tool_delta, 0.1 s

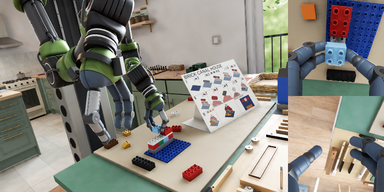R -85 151 375, 0 100 0, 41 0 91, 45, tips 0 -32 145, 12 30 146, -12 31 146. L -3 359 814, -3 100 3, 70 4 -71, 25, tips 0 21 144, 12 -22 146, -12 -22 146. Base. Camera 467, -4 25 97, 99 17 0

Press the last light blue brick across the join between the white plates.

R500500500500500500500t500500499m500500500 L501500500500500500485t500477491i500520492m500521492 B500500500
